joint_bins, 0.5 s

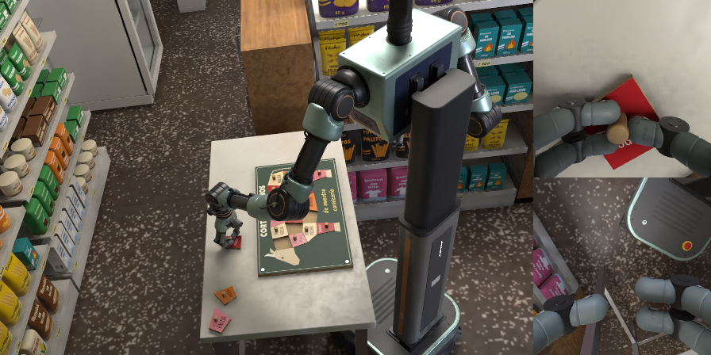R joints -35 3 122 5 -89 -119, 218 -236 898, -4 4 -100, -51 86 6, 18, tips 0 -18 129, 12 17 131, -12 17 130. L joints -6 35 74 38 -71 91, 356 491 835, 0 0 -100, 18 -98 0, 4, tips 0 11 129, 12 -10 131, -12 -9 130. Torso joints 908. Base. Camera -803 1048 2375, 60 -39 -70, -64 -76 -12

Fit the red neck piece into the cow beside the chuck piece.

128 128 128 128 128 128 37 128 128 128 128 128 128 128 128 128 107 146 170 138 115 157 1 128 128 128 128 128 128 128 128 128 128 128 128 128
